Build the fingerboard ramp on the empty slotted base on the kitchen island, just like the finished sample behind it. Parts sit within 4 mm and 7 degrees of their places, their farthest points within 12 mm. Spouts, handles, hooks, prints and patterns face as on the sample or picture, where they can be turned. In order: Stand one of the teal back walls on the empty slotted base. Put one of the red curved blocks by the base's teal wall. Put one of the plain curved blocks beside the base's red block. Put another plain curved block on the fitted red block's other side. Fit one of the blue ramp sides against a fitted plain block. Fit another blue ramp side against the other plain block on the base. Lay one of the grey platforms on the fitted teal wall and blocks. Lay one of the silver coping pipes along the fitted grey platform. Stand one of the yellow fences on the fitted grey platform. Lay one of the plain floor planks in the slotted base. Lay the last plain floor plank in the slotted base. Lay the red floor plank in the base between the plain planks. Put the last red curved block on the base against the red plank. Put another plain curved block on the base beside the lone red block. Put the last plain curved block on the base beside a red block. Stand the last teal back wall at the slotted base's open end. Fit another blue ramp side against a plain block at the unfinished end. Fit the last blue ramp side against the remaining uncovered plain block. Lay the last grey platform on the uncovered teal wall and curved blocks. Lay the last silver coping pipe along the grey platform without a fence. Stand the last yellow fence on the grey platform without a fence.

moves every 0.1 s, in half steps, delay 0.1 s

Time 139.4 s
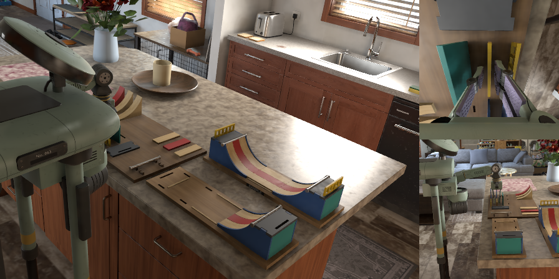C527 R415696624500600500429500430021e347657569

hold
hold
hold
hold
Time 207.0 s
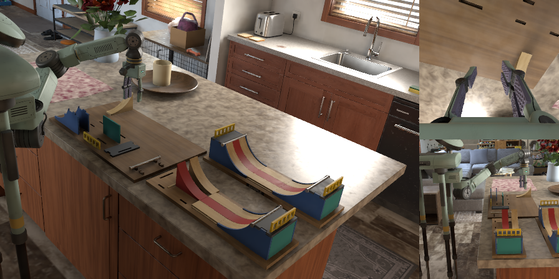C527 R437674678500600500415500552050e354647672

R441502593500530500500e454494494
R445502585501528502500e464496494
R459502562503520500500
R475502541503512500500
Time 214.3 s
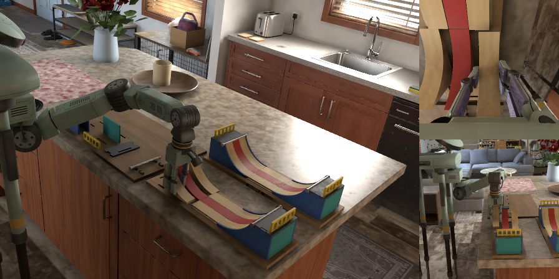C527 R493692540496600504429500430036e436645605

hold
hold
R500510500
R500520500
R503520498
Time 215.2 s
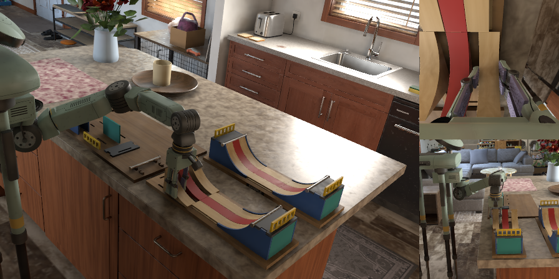C527 R493696539497600502429500430036e437647605

R498504501496500498500
hold
R500502500499500498510
R500502500500500500506
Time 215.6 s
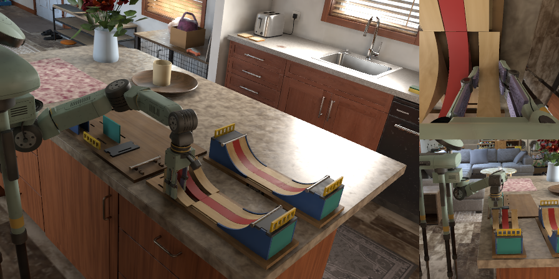C527 R493697539500600500429499430036e436647608

hold
hold
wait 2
R500486500
R500466500
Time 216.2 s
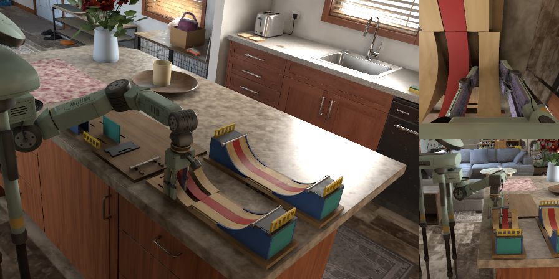C527 R493697539500600500429499430042e436647608

R500436500
R498416501
R498408501
R495414506500500500479
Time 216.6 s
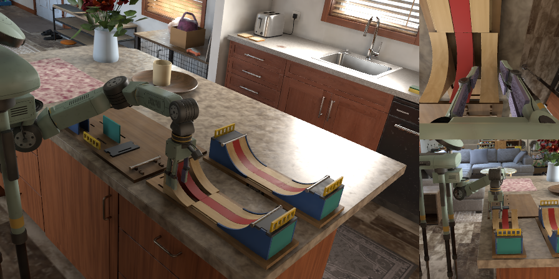C527 R493686539499600500429499430042e435643606

R482440523
R466470542e481488549
R450492567e478502585
R439500582e468504602
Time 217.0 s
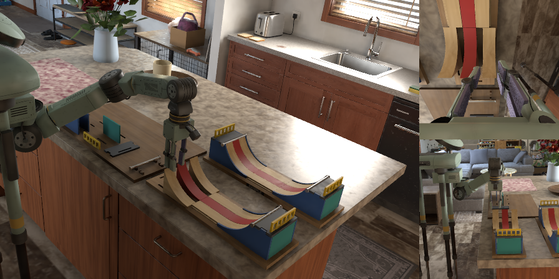C527 R489673544500600500429499430031e431637608

R433504591
R430504594
R430504591501500502500
R429506592
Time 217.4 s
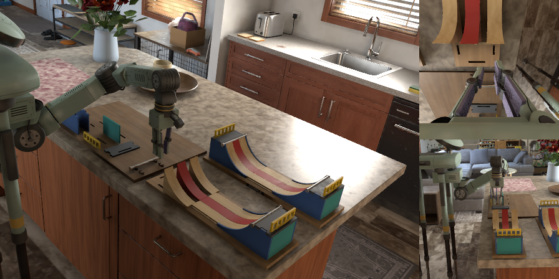C527 R476673561501600499429500430021e422638629

R429506592
R430506591
R430504591
R430504591
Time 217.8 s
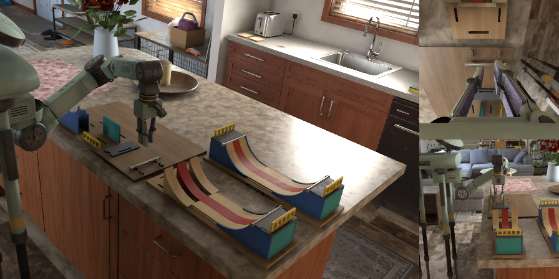C527 R462674580501600500429500430021e408639648

R431504592
R431504592e408518560
R430504591e405520553
R429504592
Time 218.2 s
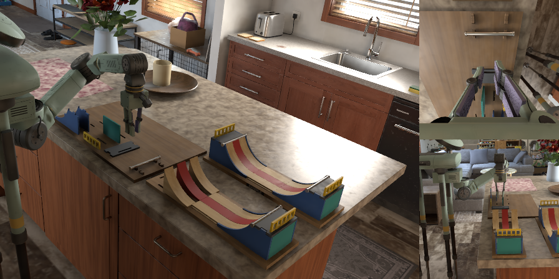C527 R448674599501600500429500430021e390643662

R430504591e401524541
R432504590e384506528
R434504586e381500517
R441504578e392498508
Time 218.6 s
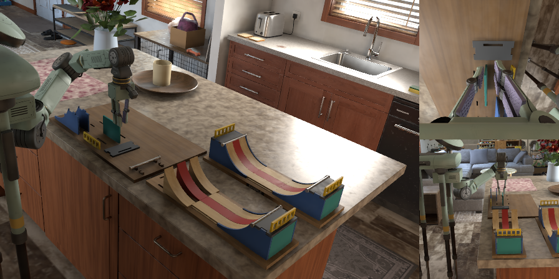C527 R433675618501600500429500430021e368647671

R457502559e416490497
R471502538e445494496
R486500518
hold
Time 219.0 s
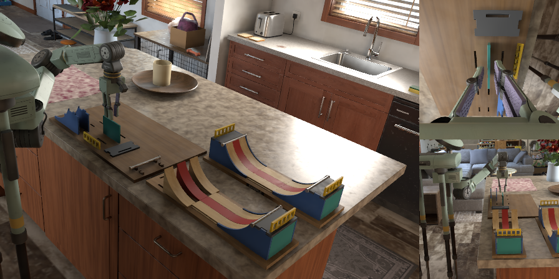C527 R424675631500600500429500430021e350646672

hold
hold
R500512500
R500528500
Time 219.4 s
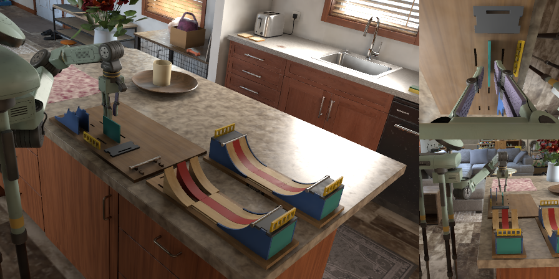C527 R423675631500600500429500430021e349647672

R500546500
R500556500
R500550500
R500536500
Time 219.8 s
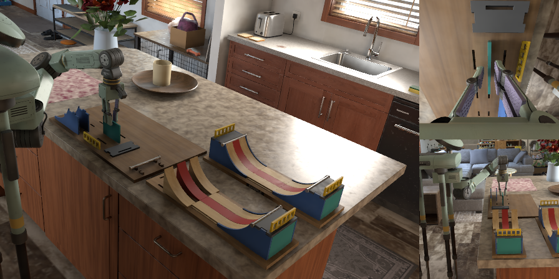C527 R423684631500600500429500430021e348651673

R499518498
hold
hold
R500500500500500500479
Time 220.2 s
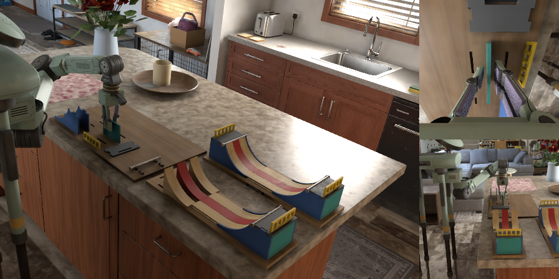C527 R423689631500600500429500430021e348653674

hold
hold
hold
hold
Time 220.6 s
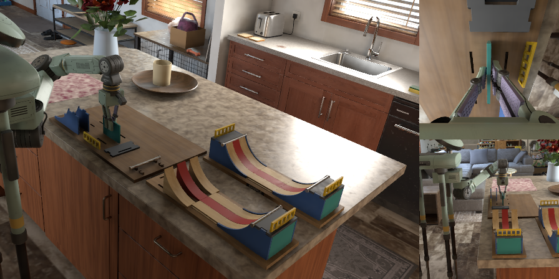C527 R423689631500600500429500430006e348653674

hold
hold
hold
hold
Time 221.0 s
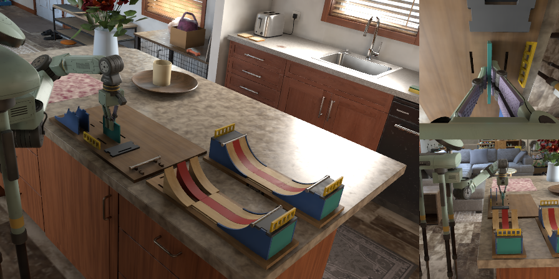C527 R423689631500600500429500430005e348653674

hold
R501486502
R503470500500498500500
R507462492500494500500
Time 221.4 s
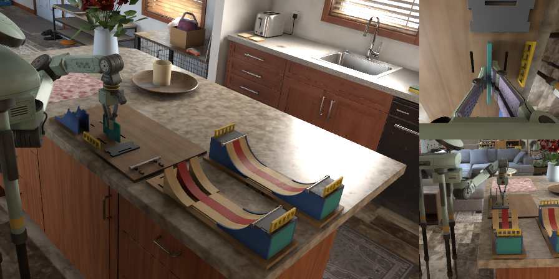C527 R423687631500600500429500430005e348653674

R515464484500488500500
R527476473500480500500
R537490463500472500500
R546498454500466500500
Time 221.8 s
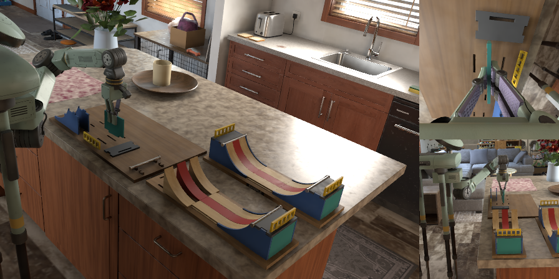C527 R427681627500600500437500422005e352646672

R549498449500464500500e559466482
R553496447502462499500e576490489
R552498449500462497500e581506492
R551498448499462498500e578504488
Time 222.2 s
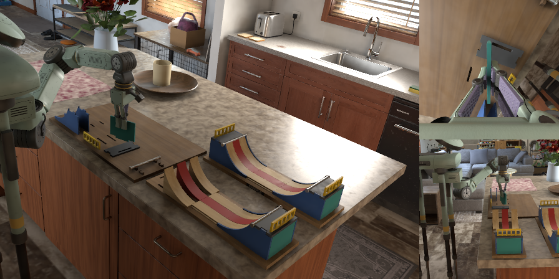C527 R437680617499600501459500409005e364640668

R551496448499460498500e580502484
R549496449502462499500e573498478
R551498448502462499500e577504476
R553498447499462498500e573504471
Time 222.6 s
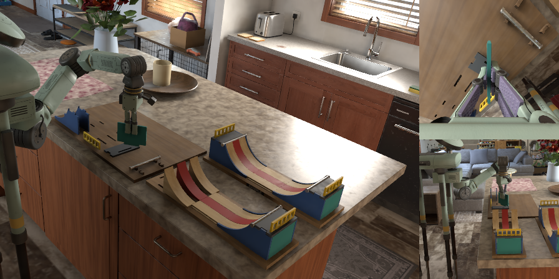C527 R448680606499600501486501401005e381640665

R551496448499462498500e573508471
R551496448499460498500e566498464
R553498447502460499500e566500462
R552498449502462499500e564504458
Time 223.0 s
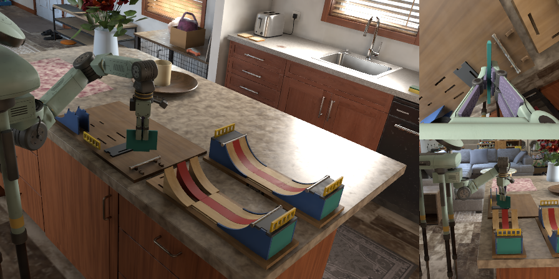C527 R459679595499600500514500401005e396640658

R551496448499462498500e557498456
R551496448499462498500e547486453
R551496448499462498500e551494451
R551498448502462499500e556510451
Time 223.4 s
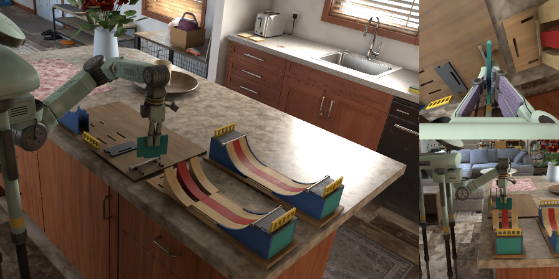C527 R469678584499600500540501408005e408639648

R551498451500462500500e552508449
R547498453499466498500
R541500458500468497500
R531512468500476497500
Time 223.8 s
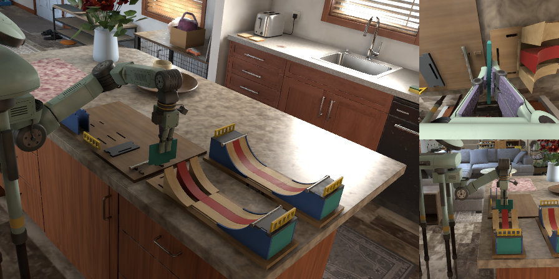C527 R479678574499600500562501422005e418640638

R521526477500484500500
R510536490
R505534496
R501520502499500498500
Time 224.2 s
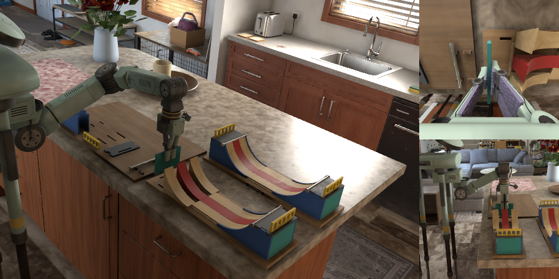C527 R483684570499600501570501428005e422641633

R498506501
hold
hold
R500506497
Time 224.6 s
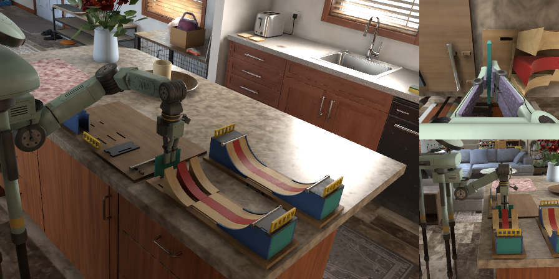C527 R483685570499600500570501429005e422642634

R499512496
R499516498
R500514500502498499500
R500512500
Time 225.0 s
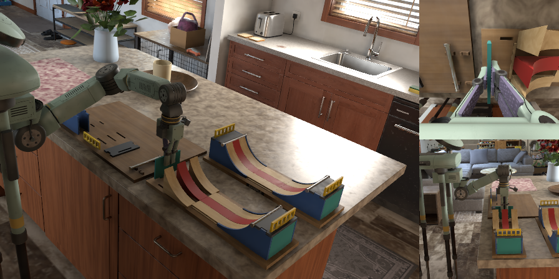C527 R483687570500600500570501429005e422642634

hold
R500506500
hold
R500506500
R500514500
R500522500
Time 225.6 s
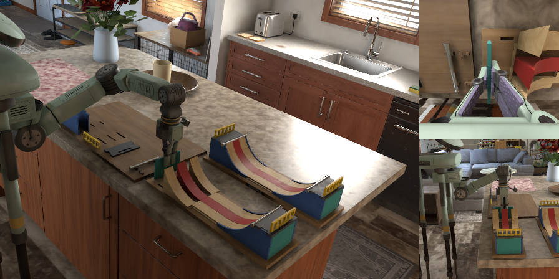C527 R483688570500600501571501429005e422642634

R500526500
R500530500
hold
hold
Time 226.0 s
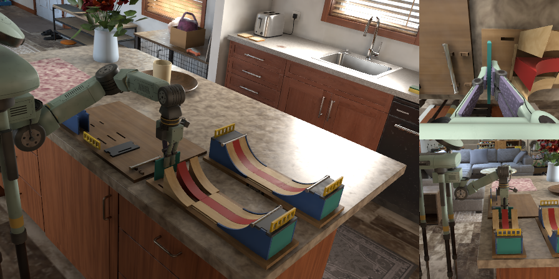C527 R483689570501600501571500429005e422643635

R500524500
R500518500
R500512500
R500506500500500503511
hold
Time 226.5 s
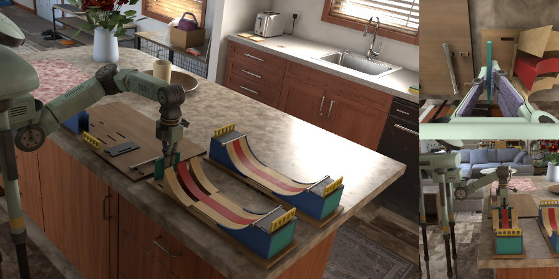C527 R483689570501600501571500429005e422643635

R500500500
hold
hold
hold
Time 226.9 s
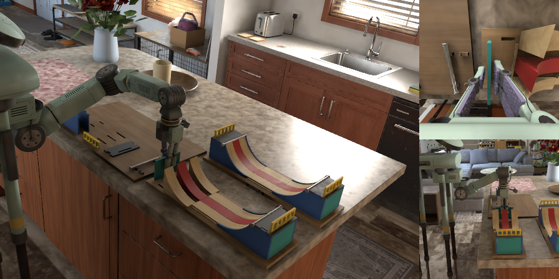C527 R483689570500600501571501429017e422643635

R500486500
R500468500
R499442498
R497428500
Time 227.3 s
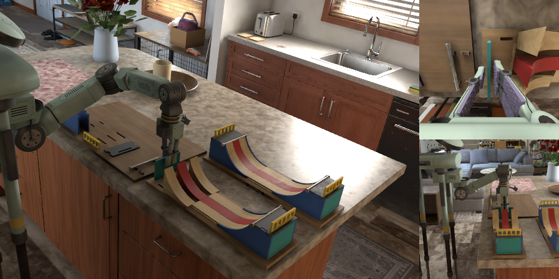C527 R483685570500600501571501429017e422642634

R492430506500496500500
R482448516500492500504e489490505
R463474534500482500500e475498533
R445492547500474500500e457496554
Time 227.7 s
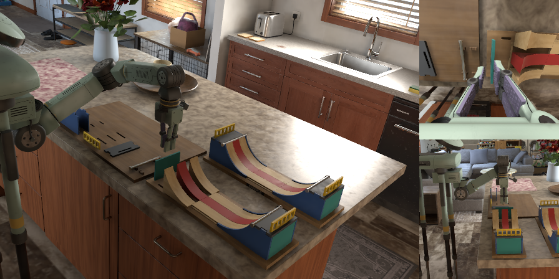C527 R480672572500600501573500432021e420637632

R429500559501466502500e446506569
R423502564501462502500e444518573
R422504567498460501500e434514573
R421502568498460501500e421502568
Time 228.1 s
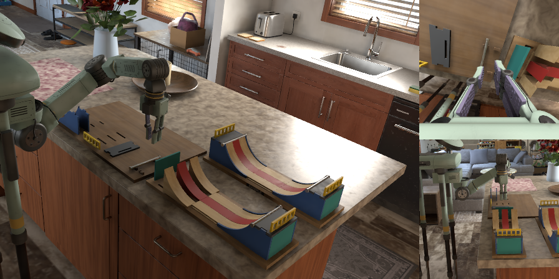C527 R466672584500600501588500452021e410638645

R418502567500462503500e413498561
R420502566501462502500e410498553
R422504567501462502500
R421502568500460503500
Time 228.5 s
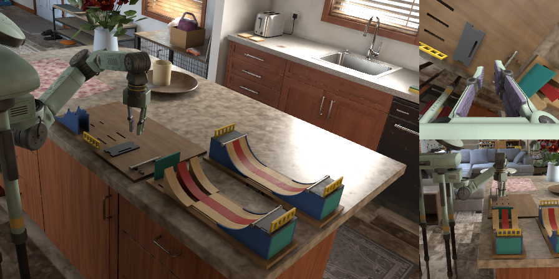C527 R450672598501600501597499477021e392638659

R419502569500460503500
R418502567500460503500e396512534
R420502566501460502500e392510525
R419502569500460503500e379504514
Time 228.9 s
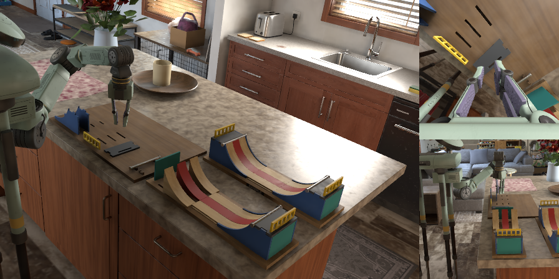C527 R433673612500600500600500506021e371639667

R421502568498462501500e379506507
R418502567500460500500e384518504
R420502566501460502500
R419502569500460503500e385516485
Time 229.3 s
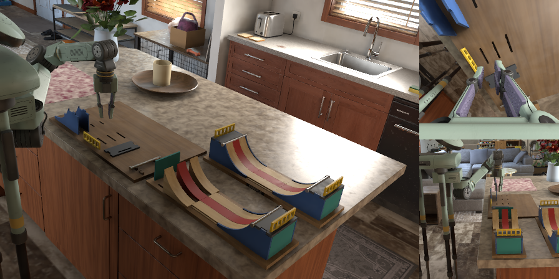C527 R417673626501600500594499533021e347642669

R421502568500462503500e376496462
R422502567501462502500e376492449
R426500562501464502500e397504454
R433500557500466500500e412506455
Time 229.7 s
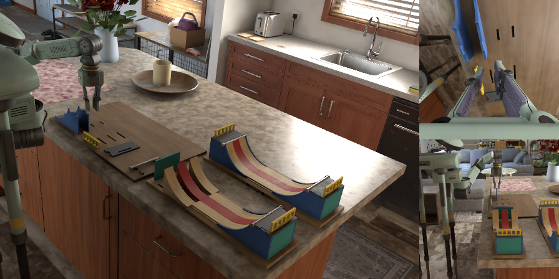C527 R401673640500600500582500558021e322643663

R450502544500476500500e438502463
R468502528501484502500e463502477
R487500512
hold
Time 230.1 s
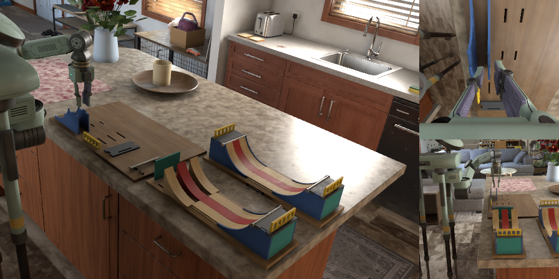C527 R391673648500600500571500570021e308645656

hold
R500500500
R500504500
R498514501
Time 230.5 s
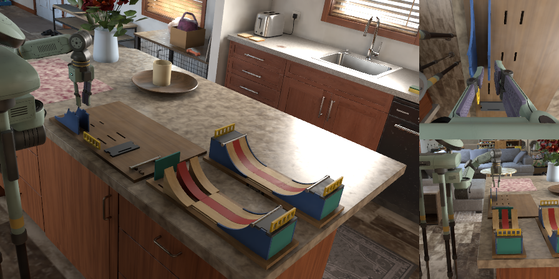C527 R391673648500600500571500570021e307645656

R498530501
R498552501e484516499
R499568498e477504485
R499560498e478500484
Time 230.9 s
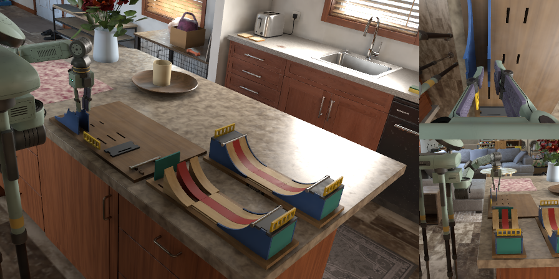C527 R391681648500600500571500570021e306647656

R500544500e487504492
R501520502
hold
hold
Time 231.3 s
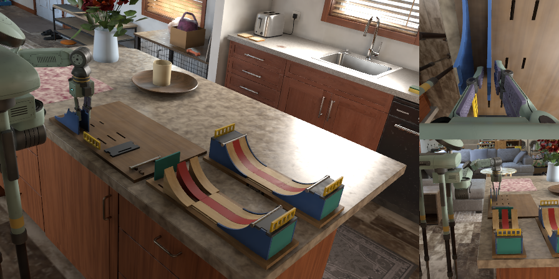C527 R391689648500600500571500570021e303647654

R500500500500500500479
hold
hold
hold
hold
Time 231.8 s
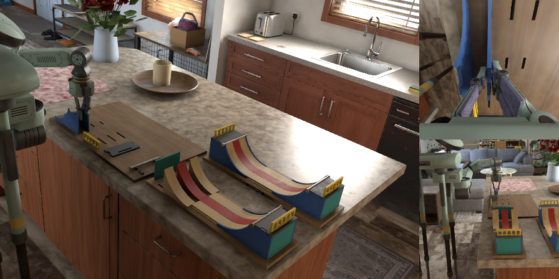C527 R391689648500600500571500570006e303647654

hold
hold
hold
hold
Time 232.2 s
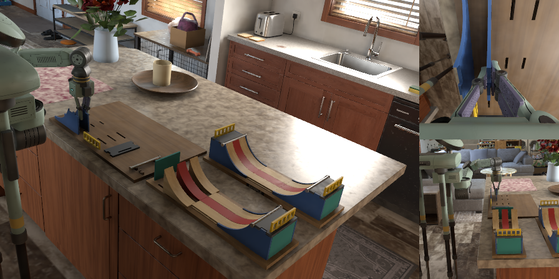C527 R391689648500600500571500570005e303647654

hold
R500484500
R500468500
R505454496500504500500
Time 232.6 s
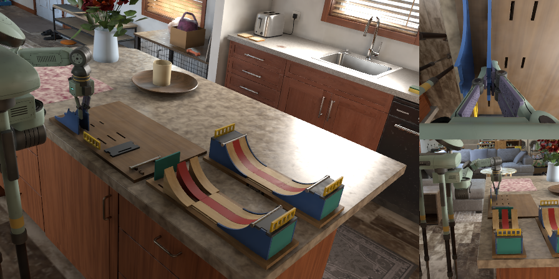C527 R391688648500600500571500570005e303647654

R510452493500508500500
R522466486500516500500
R533484481500526500500
R544496475500534500500
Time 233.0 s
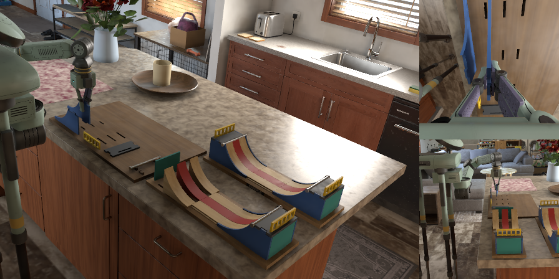C527 R393679647500600500575500566005e306643654

R549498472500538500500
R550498471500540500500e563500536
R552498469500540500500
R553500471499540498500
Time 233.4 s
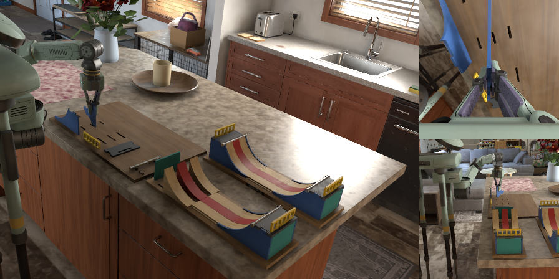C527 R403679641499600500590500544005e318641661

R555500470499540498500
R552498469500540500500
R552498469500540500500
R552498469500540500500
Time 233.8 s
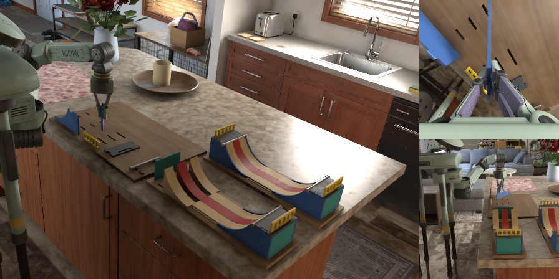C527 R415678634499600500599501513005e332640666

R553500471499542498500
R553498471499542498500e572506514
R550498471499540498500e573508511
R552498469502540499500e574504506
